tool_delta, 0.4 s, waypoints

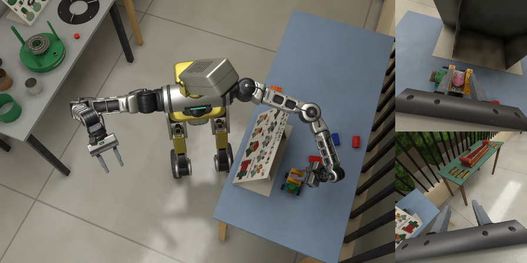R -389 1424 510, 37 57 -73, -90 0 -45, 50. L 399 1793 589, -62 74 26, 38 0 92, 38. Base. Camera 1914, -4 91 42, 100 4 0

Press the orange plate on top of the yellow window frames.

R500500500 L515503479502501498535 B500500500
